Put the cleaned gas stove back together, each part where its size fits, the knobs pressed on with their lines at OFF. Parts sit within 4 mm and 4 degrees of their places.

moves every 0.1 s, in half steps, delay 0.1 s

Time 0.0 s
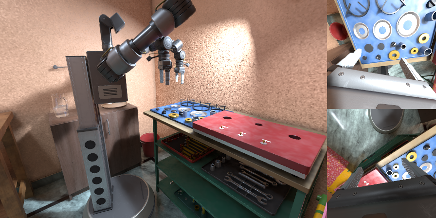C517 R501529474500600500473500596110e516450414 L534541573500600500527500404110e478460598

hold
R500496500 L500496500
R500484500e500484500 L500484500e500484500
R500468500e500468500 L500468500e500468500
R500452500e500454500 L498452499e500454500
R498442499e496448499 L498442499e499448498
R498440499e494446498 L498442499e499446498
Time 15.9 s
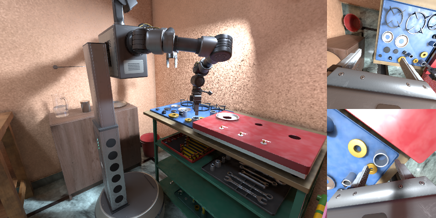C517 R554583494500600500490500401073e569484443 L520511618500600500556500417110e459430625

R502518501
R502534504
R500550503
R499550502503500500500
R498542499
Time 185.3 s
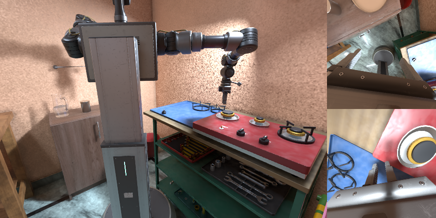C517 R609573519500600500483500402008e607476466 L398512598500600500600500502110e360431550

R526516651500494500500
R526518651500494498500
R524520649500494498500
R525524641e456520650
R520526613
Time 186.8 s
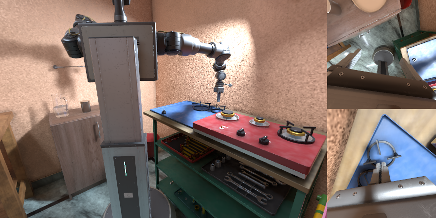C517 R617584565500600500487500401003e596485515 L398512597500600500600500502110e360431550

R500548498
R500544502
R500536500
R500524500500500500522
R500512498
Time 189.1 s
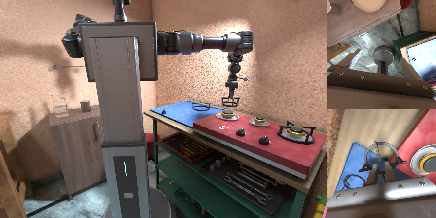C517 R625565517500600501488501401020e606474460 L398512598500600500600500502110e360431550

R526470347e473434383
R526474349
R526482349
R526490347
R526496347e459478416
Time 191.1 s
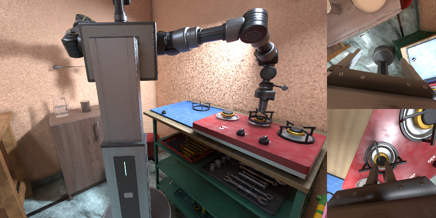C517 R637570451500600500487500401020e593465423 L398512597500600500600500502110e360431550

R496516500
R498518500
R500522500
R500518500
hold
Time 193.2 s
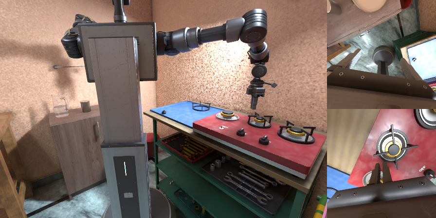C517 R629568471501600500487500401014e597466429 L397511597500600500600500502110e360431550

R446510650500500502506
R446512648
R444514648500500500506
R444514648
R444514648500500500506
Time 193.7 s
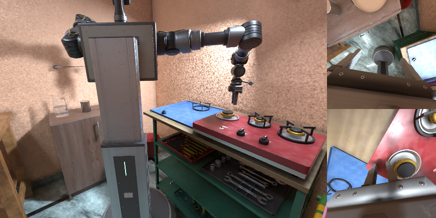C517 R618570502500600500487500401026e604470448 L398512597500600500600500502110e360431550

R446512650
R446514648
R446514650
R446514646
R444512648e474524645
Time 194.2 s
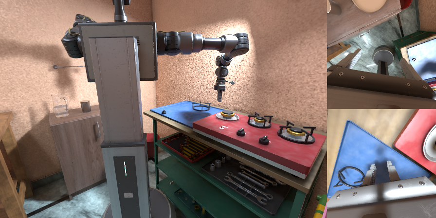C517 R605574537500600500487500401032e607477479 L398512597500600500600500502110e360431550

R444512648
R446510650
R446514648
R449516640
R453520628
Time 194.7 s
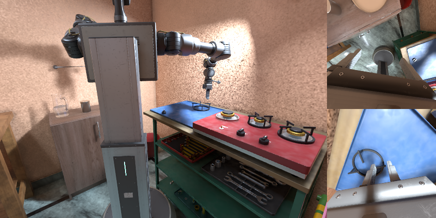C517 R591577576500600500487500401032e593484520 L398512598500600500600500502110e360431549

R466524591
R480528551
R493522520
R500514506
hold
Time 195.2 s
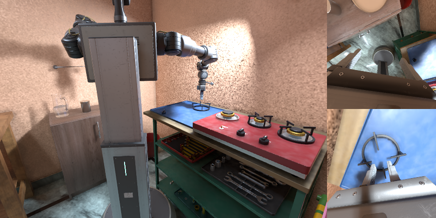C517 R586582589500600500487500401032e583488533 L398512597500600500600500502110e360431549

R500502500
hold
hold
hold
R500516500
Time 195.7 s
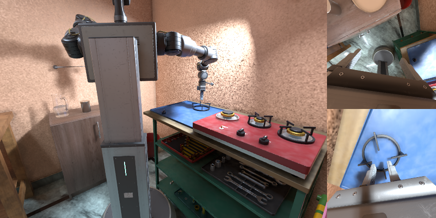C517 R586583589500600500487500401032e583489533 L398512598500600500600500502110e360431549

R500534502
R498548502
R498546502
R500536500
R500524500500500500523
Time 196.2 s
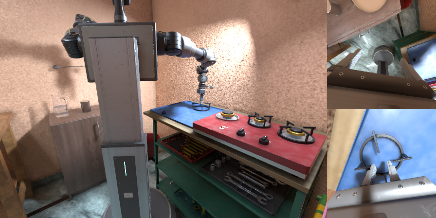C517 R586592589500600500487500401032e580494535 L398512598500600500600500502110e360431549

R500514498
hold
R500502500
hold
hold
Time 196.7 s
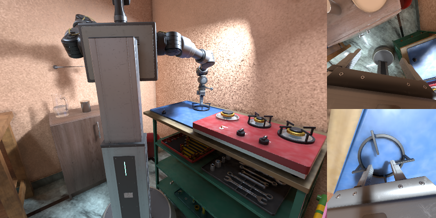C517 R586593589500600500487499401050e579495536 L398512597500600500600500502110e360431549

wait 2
R500480498502500500500
R502458490e529466475
R505436464e554450448
R509434430e567450427
R514438392
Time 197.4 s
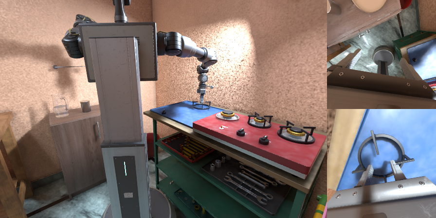C517 R587586585500600500487500401050e587488528 L398512598500600500600500502110e360431550

R519444373
R522450359
R522450359
R520450357
R520448357
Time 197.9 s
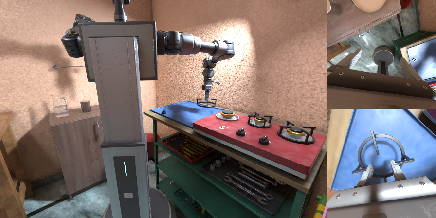C517 R592574555500600501487501401050e604480497 L398512598500600500600500502110e359431550

R520448357
R520450359e516474354
R520454355e506476350
R520458357e494462348
R522468355e482438357
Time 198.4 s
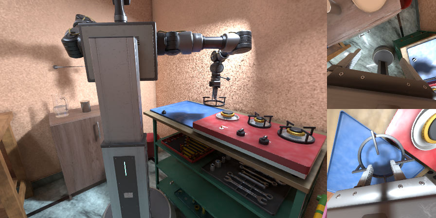C517 R596563522500600501487501401050e607473462 L398512597500600500600500502110e360431550

R522480353e471428365
R522490355
R519498363
R516518389
R511534422
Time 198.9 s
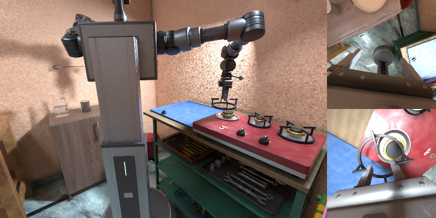C517 R601561489500600501487501401050e598460434 L398512597500600500600500502110e359430550

R506542460e491514476
R503536484
R500524498
R500510500
hold
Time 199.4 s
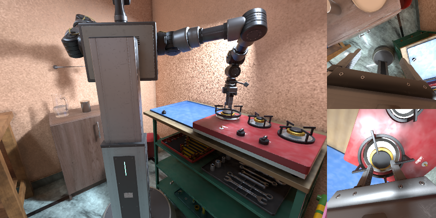C517 R603570481500600500487500401050e598463432 L398512598500600500600500502110e360431550

hold
hold
R498498500
hold
R498502500
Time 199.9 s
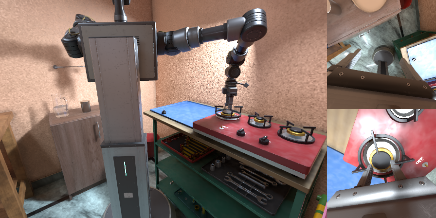C517 R603570481500600500487500401050e598463432 L398512597500600500600500502110e360431550

R498506500
R496512500
R498514500
R498518500
R500520500
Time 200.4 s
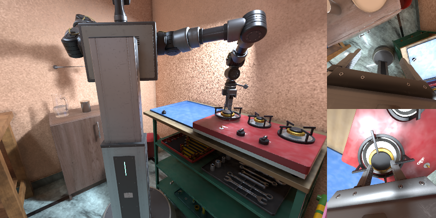C517 R602572481500600500487500401050e598464433 L398512597500600500600500502110e360431550

R498518500
hold
hold
hold
R500498498500500500490
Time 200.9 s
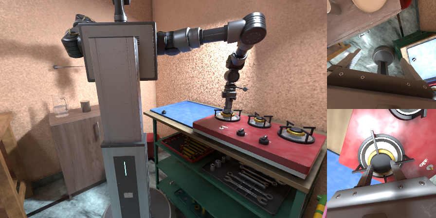C517 R602576481500600500487500401050e599466435 L398512597500600500600500502110e360431550

R500498500500500500490
R500498500502500498490
R498500500502500498493
R498500498500500500500
hold
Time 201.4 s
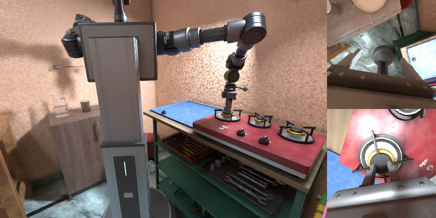C517 R602576481500600500487501401033e599466434 L398512597500600500600500502110e360431550

R498486502
R494466506
R475454519500496500500
R448460538500490500500e505498514
R419476563500478500500
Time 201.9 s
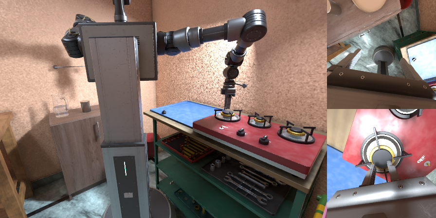C517 R600570483500600500489500401033e599463434 L398512597500600500600500502110e360431550

R395492584500464500500
R382504595500452500500
R374516599500444500500
R376522599500440500500
R374524597500436500500
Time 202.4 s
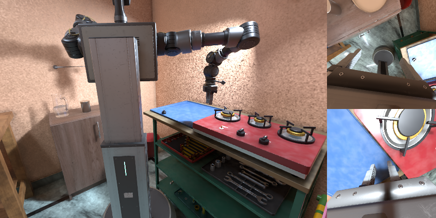C517 R574569503501600500522500403033e606470456 L398512598500600500600500502110e360431549

R374524597500432500500e486572708
R376524595500432500500
R374524595500430502497e436552704
R372526595500432502500e414530701
R376524597500434500500e394508692
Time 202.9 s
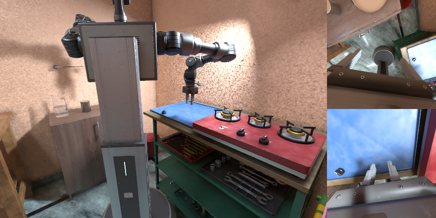C517 R545576525500600500571500429033e601486504 L398512597500600500600500502110e360431550

R376522597500438500500e379492675
R376524595500442500500e372494651
R376524595500450500500e373500625
R378526593500460500500e376512601
R382528589500474500500e379520581
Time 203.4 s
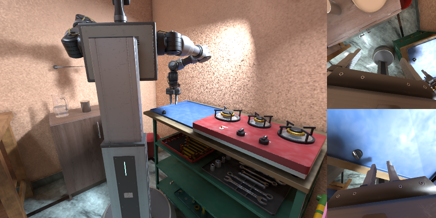C517 R513582551501600500596499472030e567487548 L398512597500600500600500502110e360431550

R407530570502486500500e404524554
R440534546e439524530
R473530523
R490520508
hold
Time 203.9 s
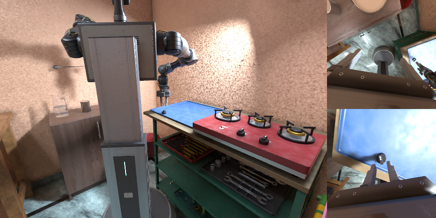C517 R499589561501600500598499478030e553491556 L397512598500600500600500502110e360431550

R500502500
hold
hold
R500516498
R500534498498500502500
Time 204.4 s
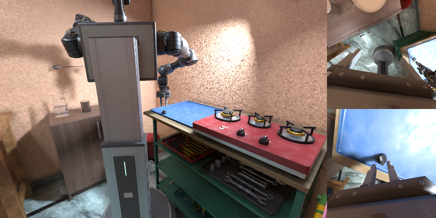C517 R499590562500600501597500478030e552492556 L397512597500600500600500502110e360431550

R500550498
R500550500
R500542500
R500528500502500500470
R500514500
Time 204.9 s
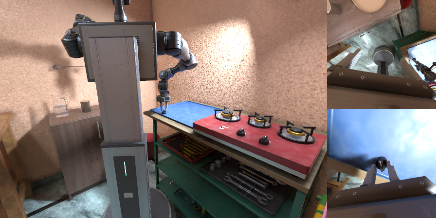C517 R499600561500600500597500478030e551499555 L398512598500600500600500502110e360431550

hold
R500500500500500500500
hold
hold
hold
hold
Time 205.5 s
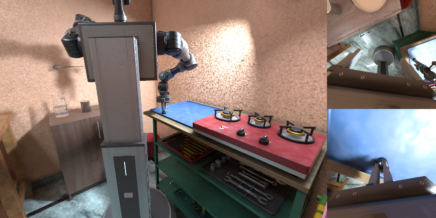C517 R499601561500600500598500478011e551500554 L398512598500600500600500502110e360431550

R504476498
R512452494
R539442482500502500500
R572450463498506500500
R606462442498510500500
R625470427500514500500e621468421
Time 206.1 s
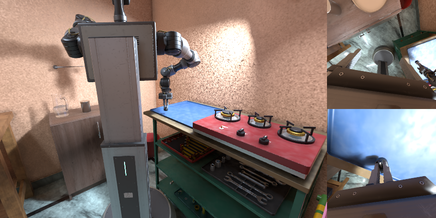C517 R505592558500600500597500476011e559494552 L397512598500600500600500502110e360431550

R629476413500518500500e624470403
R626476405500522500500
R618476397498522500500
R610474392498524500500
R605474384500524498500
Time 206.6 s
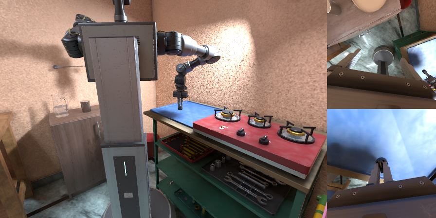C517 R537585536499600500592501461011e593486520 L398512598500600500600500502110e360431550

R599474378500526498500
R593476372500526500500
R585476369498526500500
R577476363500526500500
R569474361500526500500e501456272
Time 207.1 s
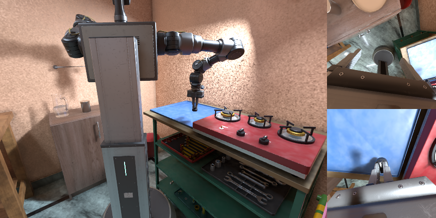C517 R559579506500600500582500442011e607479475 L398512597500600500600500502110e360431550

R562474354500526500500e473456265 Le502504500
R552474352498526500500e443456268
R544474348500524500500e415452277
R536474347500522498500e390452294
R526476347500520498500e375440321
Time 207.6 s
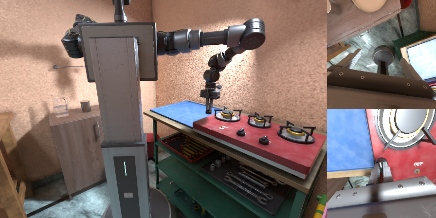C517 R573573472499600500568501427011e593467422 L398511597500600500600500502110e360431550

R518476349498516500500e379416365
R509488366500510500500e401414414
R506504396e436436455
R502522436e478472491
R503532470e510496510
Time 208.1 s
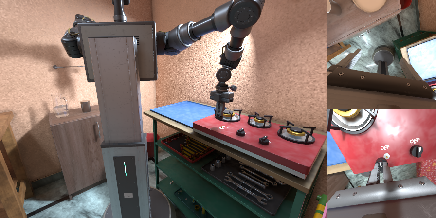C517 R576571441500600500561500421011e573452402 L397512597500600500600500502110e359431550

R502528492498500500500e523504519
R502516498e519500517
hold
hold
hold
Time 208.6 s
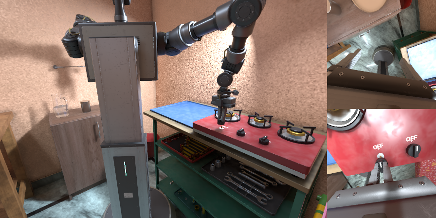C517 R576575439500600499561500421011e576453405 L398512598500600500600500502110e359431550

hold
hold
hold
R504506504e510500508
R508510508e519502517
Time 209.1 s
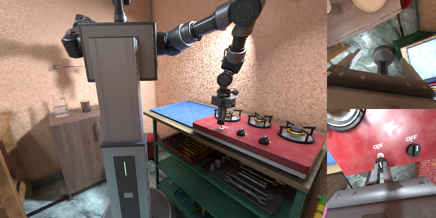C517 R576575439500600500561500421011e576453405 L398512597500600500600500502110e359431550

R512512510e525500523
R514512511e525502525
R510514506e519506519
R504516502
R500522500
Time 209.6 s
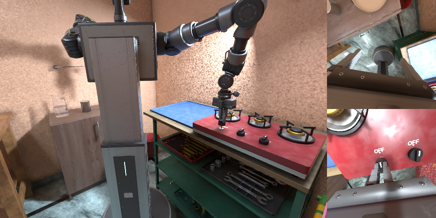C517 R579578441500600499561500421011e582454410 L398512598500600500600500502110e359431550

R498524500
R500518500502500500500
R500508500
hold
hold
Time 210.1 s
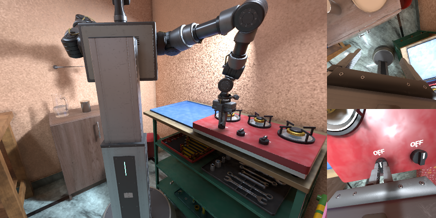C517 R579582441500600500561500421011e582458409 L398512597500600500600500502110e359431550

hold
R500508500
R500518500
R500522500
R500528500
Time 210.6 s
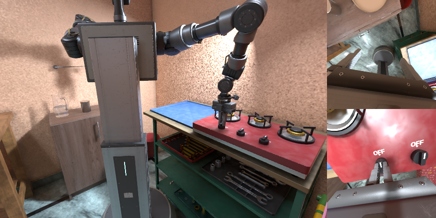C517 R578583441501600500561500421011e582459409 L397512597500600500600500502110e360431550

hold
hold
R500516502
R500506502
R500500502
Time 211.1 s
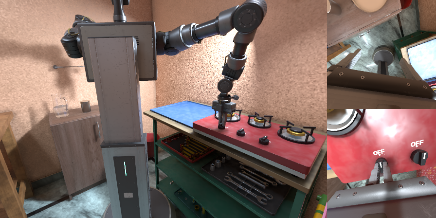C517 R578583441501600500561500421011e582458409 L397512597500600500600500502110e359431550

R500496502
hold
hold
R498498500500500500500
hold
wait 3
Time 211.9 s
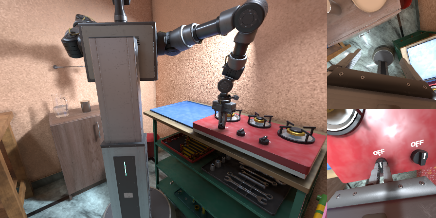C517 R578583441500600500561500421011e582458409 L398512597500600500600500502110e360431550

hold
hold
hold
R498500500500500500518
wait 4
R502486500
R504464502500500502514
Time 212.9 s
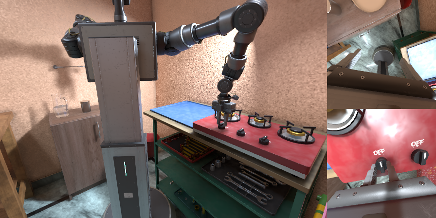C517 R578583441500600500561500421029e582458409 L398512597500600500600500502110e359431550

R510434506
R519408517500500500517
R533396525e490390546
R543400534e497386570
R543420534e501406572
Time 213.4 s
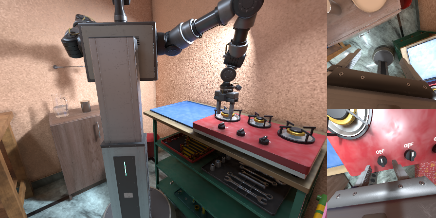C517 R582567443500600500561500421059e580442414 L398512597500600500600500502110e360431550

R533446527
R521470517
hold
R502496500
hold
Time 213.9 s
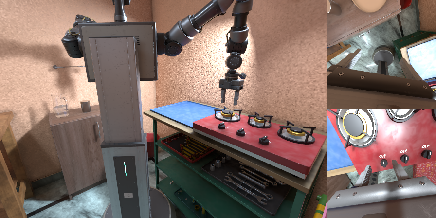C517 R588555449500600500561500421059e580428425 L398512597500600500600500502110e360431550

hold
R500500500
hold
hold
hold
